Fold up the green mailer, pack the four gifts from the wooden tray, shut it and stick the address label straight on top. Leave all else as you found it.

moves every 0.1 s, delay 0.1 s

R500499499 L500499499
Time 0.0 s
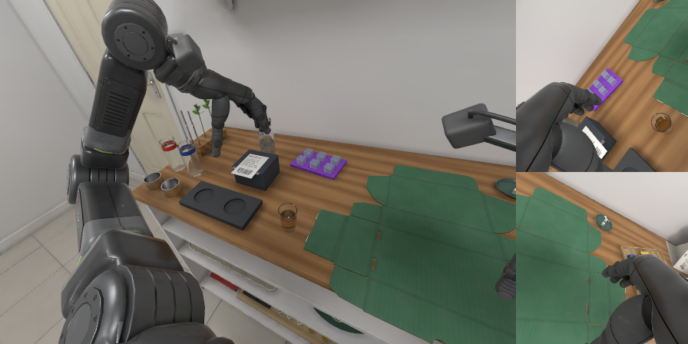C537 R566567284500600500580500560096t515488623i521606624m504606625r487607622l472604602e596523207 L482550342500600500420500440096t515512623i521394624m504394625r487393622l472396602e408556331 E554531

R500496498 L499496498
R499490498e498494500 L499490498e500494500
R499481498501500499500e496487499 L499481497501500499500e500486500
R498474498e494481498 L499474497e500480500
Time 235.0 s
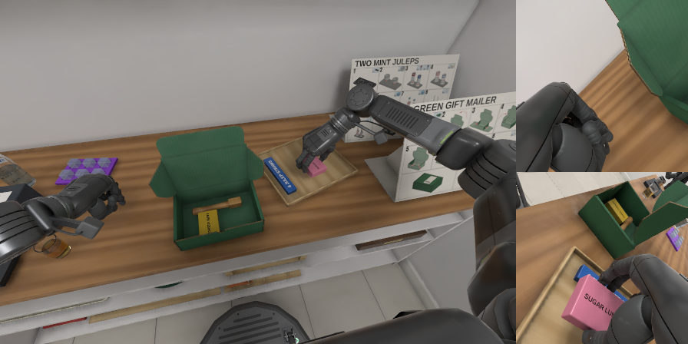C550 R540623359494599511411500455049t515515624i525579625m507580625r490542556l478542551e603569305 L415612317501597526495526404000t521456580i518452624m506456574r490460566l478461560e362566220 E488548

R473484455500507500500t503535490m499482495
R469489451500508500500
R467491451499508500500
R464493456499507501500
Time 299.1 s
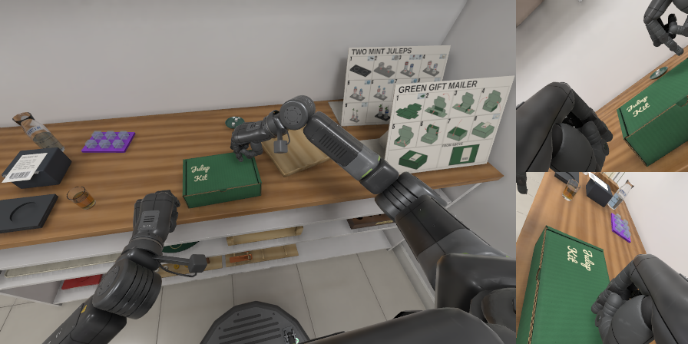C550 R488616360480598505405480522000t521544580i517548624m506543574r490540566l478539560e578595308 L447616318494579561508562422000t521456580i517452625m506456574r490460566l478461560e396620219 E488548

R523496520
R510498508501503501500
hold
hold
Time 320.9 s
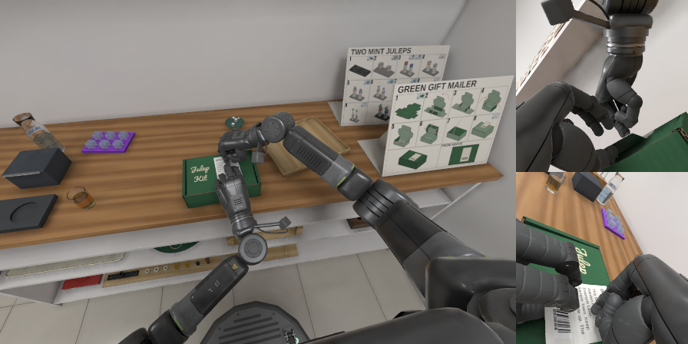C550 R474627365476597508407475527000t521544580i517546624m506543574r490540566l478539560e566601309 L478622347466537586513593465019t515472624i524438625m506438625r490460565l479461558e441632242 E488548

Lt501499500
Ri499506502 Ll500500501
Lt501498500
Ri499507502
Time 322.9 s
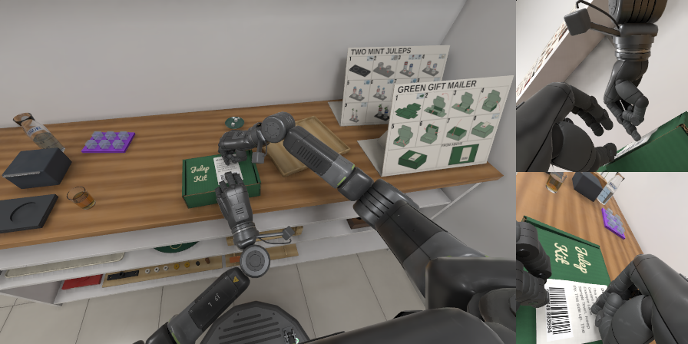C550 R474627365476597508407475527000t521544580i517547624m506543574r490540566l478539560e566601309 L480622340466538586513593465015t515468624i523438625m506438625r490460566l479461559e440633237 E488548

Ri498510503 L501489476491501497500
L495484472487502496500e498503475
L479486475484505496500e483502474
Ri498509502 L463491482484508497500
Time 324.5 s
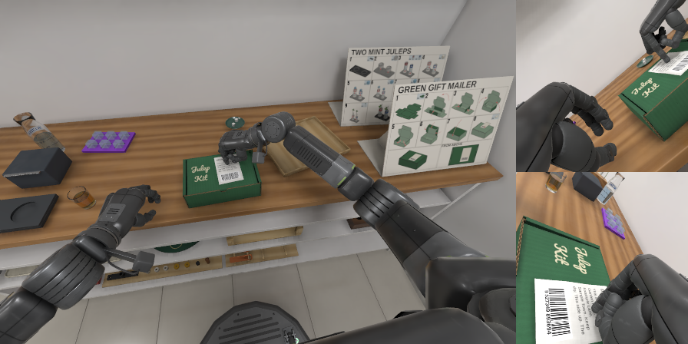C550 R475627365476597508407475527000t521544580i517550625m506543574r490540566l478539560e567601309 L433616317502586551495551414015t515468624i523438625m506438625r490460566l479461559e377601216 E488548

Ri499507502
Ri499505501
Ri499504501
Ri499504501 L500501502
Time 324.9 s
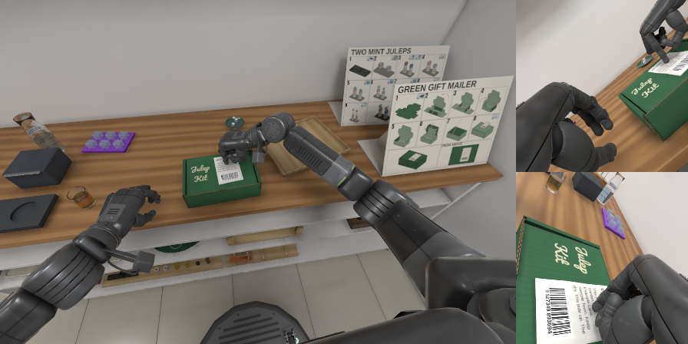C550 R474627365476597508407475527000t521544580i517551625m506543574r490540566l478539560e567601309 L433616317502586550495551414015t515468624i523438625m506438625r490460566l479461559e376601215 E488548

hold
Ri499504501
hold
Ri499503501
Ri499502501
R500503501
R500495504i500502500
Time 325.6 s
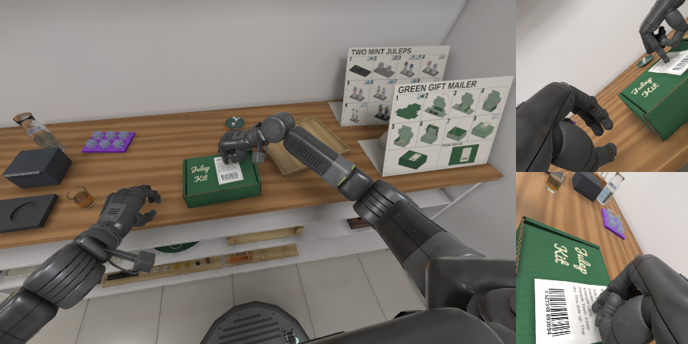C550 R474627365476597508407475527000t521544580i517550625m506543574r490540566l478539560e567601309 L433617317502586550495550414015t515468624i523438625m506438625r490460566l479461559e377601216 E488548

R498491510i500502500
R497492516500499500500i500501500
R497500515i500501500
R499510509
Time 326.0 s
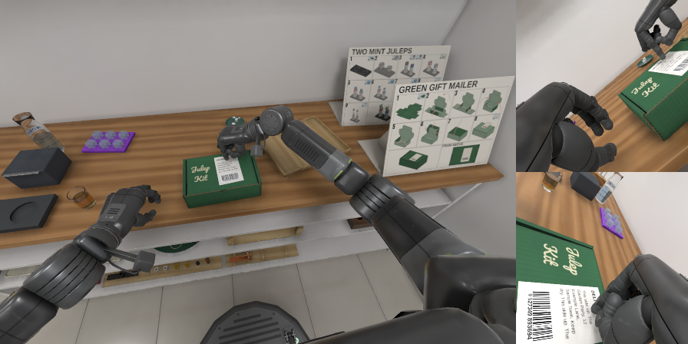C550 R474625369477597507407476526000t521544580i517547624m506543574r490540566l478539560e565599310 L433617317502586550495550414015t515468624i523438625m506438625r490460566l479461559e377601215 E488548

R501507501i500502501
R503496494i500502501
R504491486
R506491478
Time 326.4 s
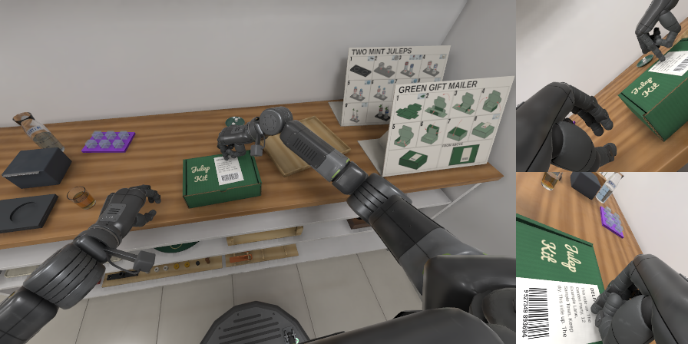C550 R474626369477597507407476526000t521544580i518548625m506543574r490540566l478539560e563599311 L433617317502586550495550414015t515468624i523438625m506438625r490460566l479461559e377601215 E488548

R507496474
R506501474e518505492
R504505481
R503511490
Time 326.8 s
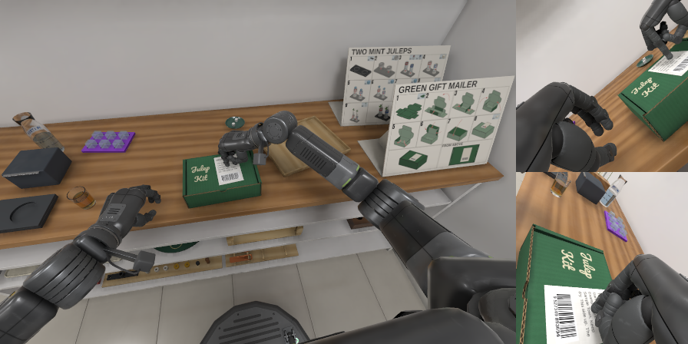C550 R475625360477597507407476526000t521544580i518548625m506543574r490540566l478539560e570601308 L433617317502586550495550414015t515468624i523438625m506438625r490460566l479461559e377601215 E488548

R502508495
R502495495
R503491490
R504493486i500499500
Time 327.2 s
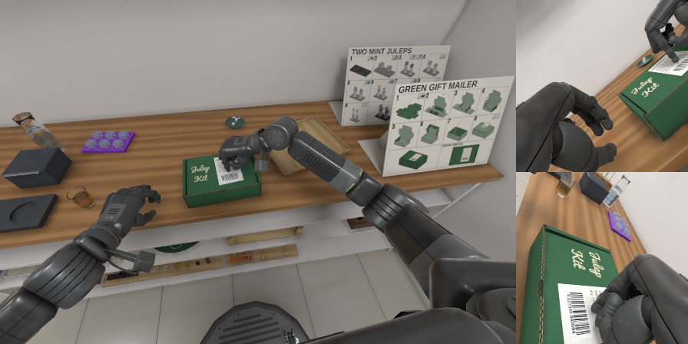C550 R476625356477597507407476526000t521544580i518549625m506543574r490540566l478539560e573601306 L433617317502586550495550414015t515468624i523438625m506438625r490460566l479461559e377601215 E488548

R504503486
R502510491
R502507495
R502495495
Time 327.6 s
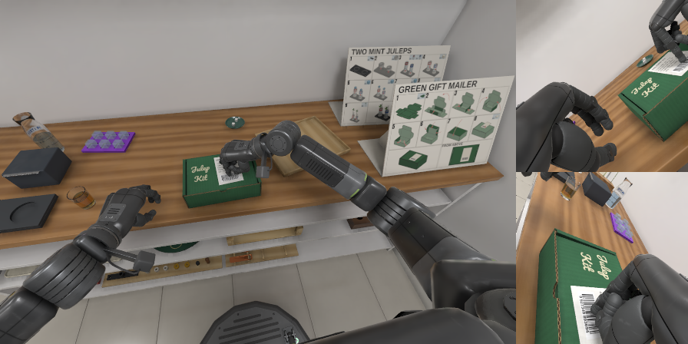C550 R477627353477597507407476526000t521544580i518547624m506543574r490540566l478539560e574603305 L433617317502586550495550414015t515468624i523438625m506438625r490460566l479461559e377601215 E488548

R503490491
R503492488
R503503487
R502510492
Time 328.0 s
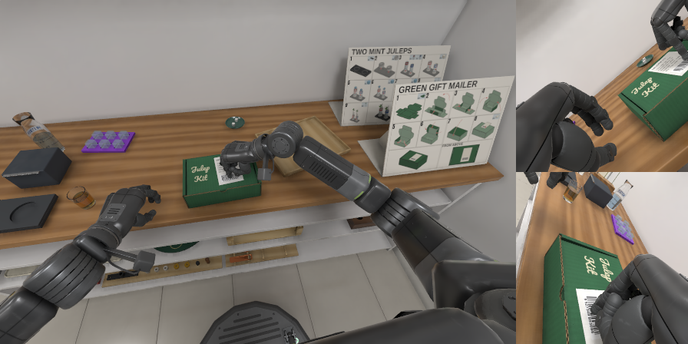C550 R478625349477597507407476526000t521544580i518547624m506543574r490540566l478539560e576603304 L433617317502586550495550414015t515468624i523438625m506438625r490460566l479461559e377601215 E488548

R501511498
R501507500
hold
Ri499502501
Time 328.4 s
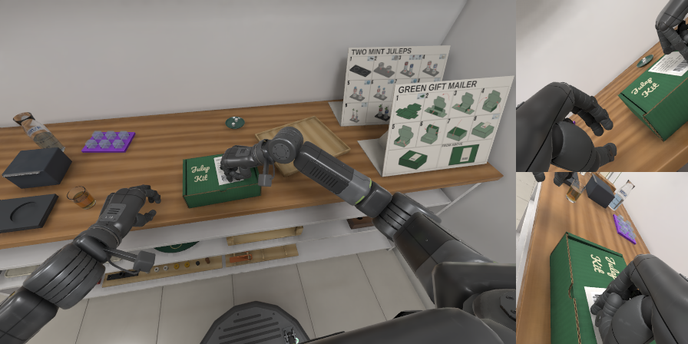C550 R478627348476597507407475526000t521544580i518546624m506543574r490540566l478539560e577604302 L433617317502586550495550414015t515468624i523438625m506438625r490460566l479461559e377601215 E488548

hold
R501501500i499503501
R503486500500501499500
R507470499500503500500
R517467497501508501500i499500500
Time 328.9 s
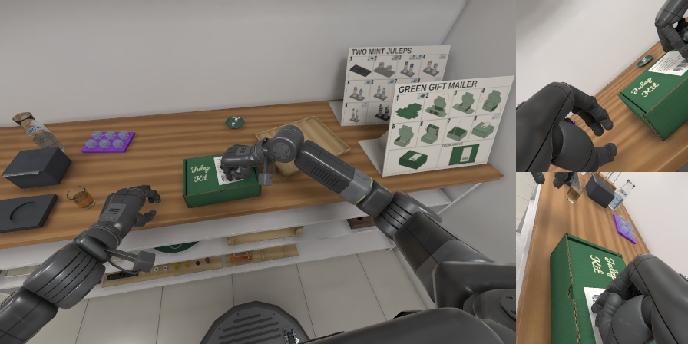C550 R479624348477597507407476527000t521544580i517549625m506543574r490540566l478539560e578604302 L433617317502586550495550414015t515468624i523438625m506438625r490460566l479461559e377601215 E488548

R529478493501513501500i500499500
R537488491501517501500
R539490491501518502500
R540492491501519502500
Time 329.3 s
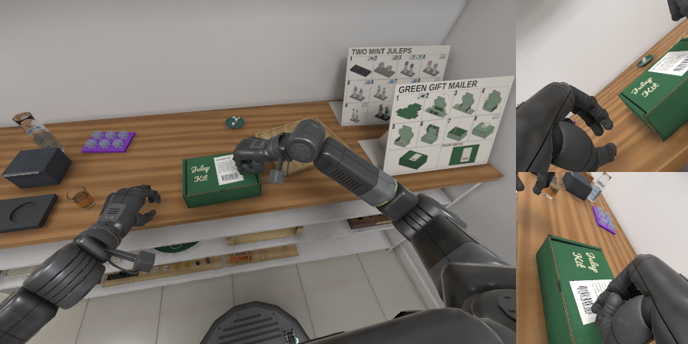C550 R490616346477597513414474543000t521544580i517548625m506543574r490540566l478539560e586602300 L433617317502586550495550414015t515468624i523438625m506438625r490460566l479461559e377601215 E488548

R539492491501518502500
R539492491501519501500
R538492491501519501500
R538493491501519501500
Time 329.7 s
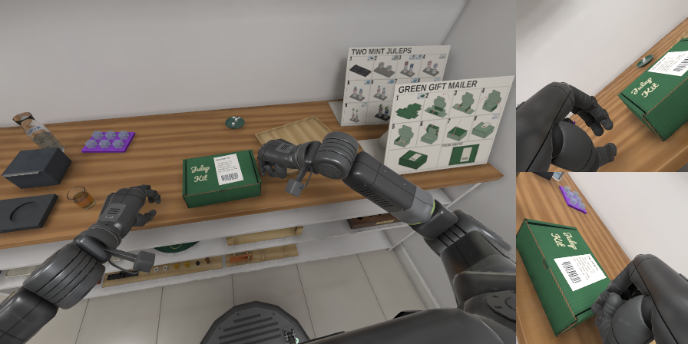C550 R505613342479596520428471563000t521544580i517548625m506543574r490540566l478539560e599602290 L433616317502586550495550414015t515468624i523438625m506438625r490460566l479461559e377601215 E488548

R537493491500517501500
R524495494500511501500
R510498498
hold
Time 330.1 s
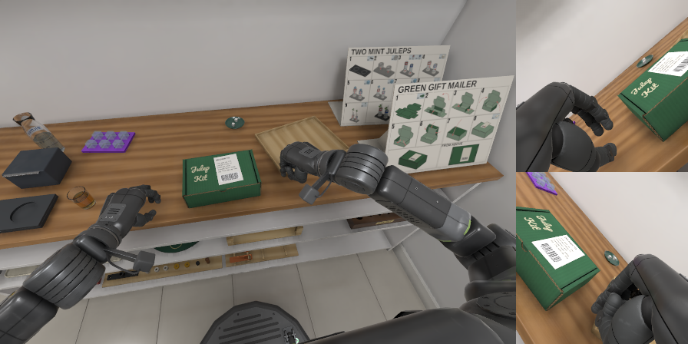C550 R517611340481595525442469575000t521544580i517548625m506543574r490540566l478539560e608599281 L433616317502586550495550414015t515468624i523438625m506438625r490460566l479461559e376601216 E488548

hold
hold
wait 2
R500500501
hold
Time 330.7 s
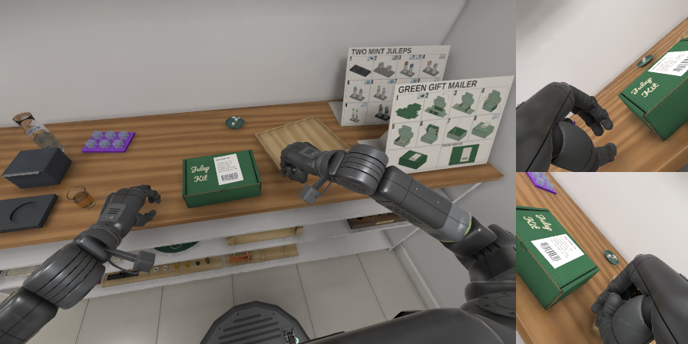C550 R517611340481595524442469575000t521544580i517548625m506543574r490540566l478539560e608599281 L433616317502586550495550414015t515468624i523438625m506438625r490460566l479461559e377601215 E488548

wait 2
Lt500501500i500497501
Lt500510502i501487503m500493502r500501505l500500501
Lt500526502i500472502m499480503r499498527l501502514
Lt500536499i498467499m498466501r496472550l499490538
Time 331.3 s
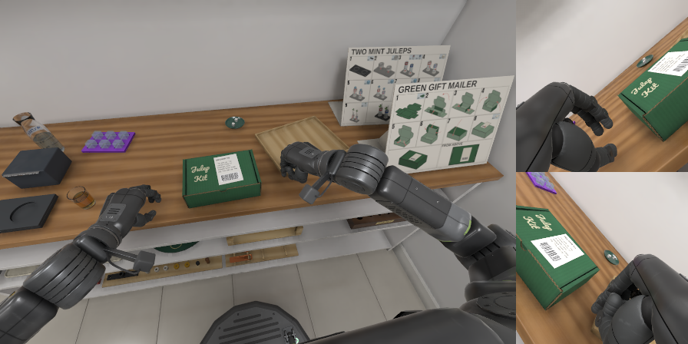C550 R517611340481595524442469575000t521544580i517548625m506543574r490540566l478539560e608599281 L433616317502586550495550414022t515471625i524433627m506436626r490461567l479461560e377601215 E488548

Lt500532497i497471496m498466498r496439547l494458546
Lm498477497r498442524l492437526
Lt500508498m499489498r501468504
Lr501486498l499476493
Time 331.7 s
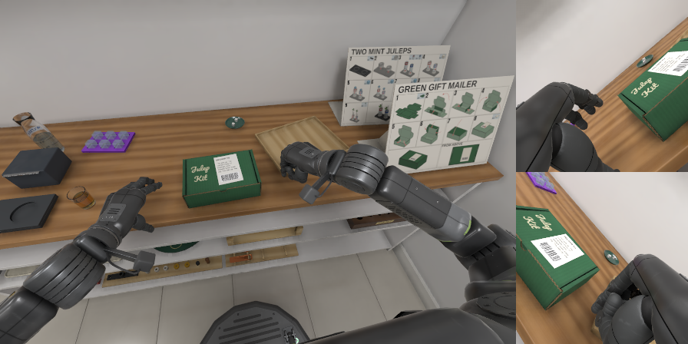C550 R517611340481595524442469575000t521544580i517548625m506543574r490540566l478539560e608599281 L433617317502586550495550414096t515510624i521396625m504397626r486408623l473421610e377601215 E488548

Lr500492499l500491495
Rt500500503i500503501
Rt499498518i499517504m500501511r500499505l500499501
Rt497481538i500535504m499512532r499501524l501497514
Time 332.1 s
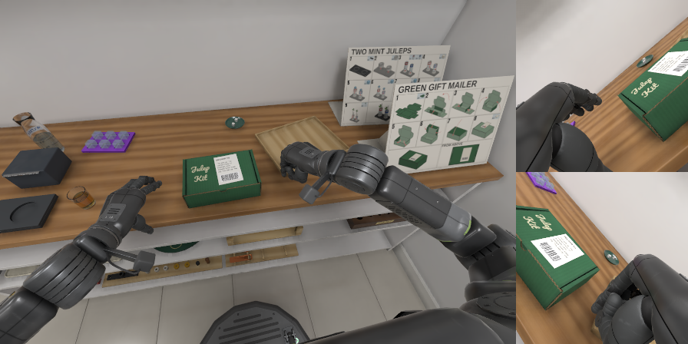C550 R517611340481595524442469575000t521544581i517549625m506543574r490540566l478539560e608599281 L433616317502586550495550414096t515512623i521394624m504394625r487394622l472398604e377601215 E488548

Rt495458539i502544500m498542546r498527549l499510538
Rt496449522i504538496m499554536r498555548l495544545
Ri504523495m499542515r498562525l493562526
Rt499483498m500522501r500534505l497546504
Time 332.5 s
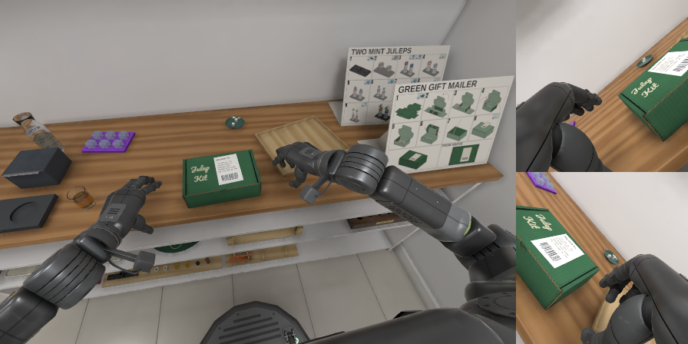C550 R517611340481595524442469575067t516506625i519595627m504581623r488566618l476552601e608599281 L433616317502586550495550414096t515512623i521394624m504394625r487393622l472399604e377601215 E488548

Rt499493499m500512500r500516498l499525493
Rm500507500r500507499
Rt500499500
Rl500502499
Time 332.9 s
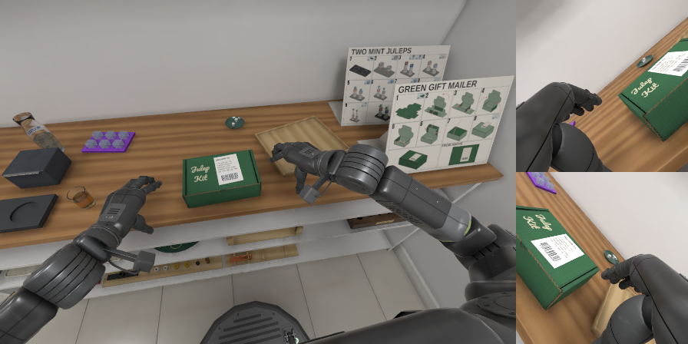C550 R517611340481595524442469575096t515488623i521602625m504605625r488605622l472602603e608599281 L433616317502586550495550414096t515512623i521394624m504394625r487393622l472399604e377601215 E488548

hold
hold
hold
hold
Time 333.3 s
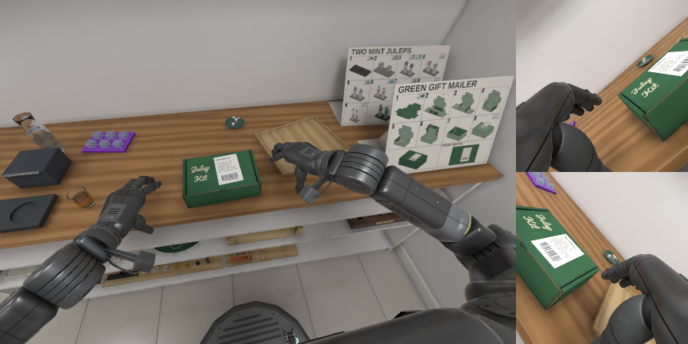C550 R517611340481595524442469575096t515488623i521602625m504606625r488607622l472604602e608599281 L433616317502586550495550414096t515512623i521394624m504394625r487393622l472399604e377601215 E488548

hold
hold
hold
hold
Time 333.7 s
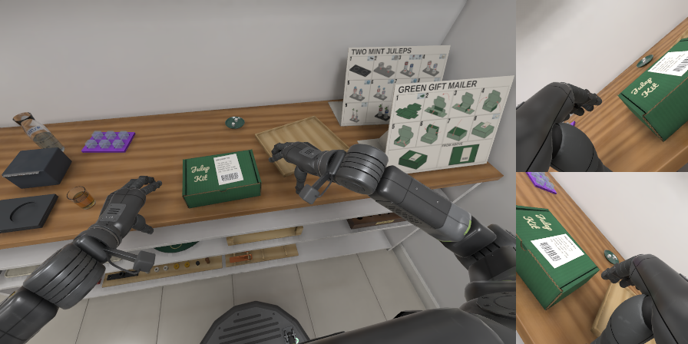C550 R517611340481595524442469575096t515488623i521602625m504606625r488607622l472604602e608599281 L433616317502586550495550414096t515512623i521394624m504394625r487393622l472399604e377601215 E488548

done
